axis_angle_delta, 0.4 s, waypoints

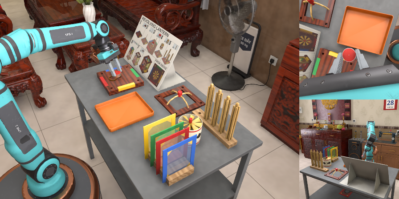R 549 -51 164, 6 -39 -92, -99 -15 0, 36. Base. Camera -209 -936 918, 58 51 -63, 65 -76 -1

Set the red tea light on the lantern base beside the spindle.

position: 5.4 11.1 -6.3; rotation: 0.01 0.00 1.00 16.9; gripper: 2.7
base: 0.0 0.0 0.0
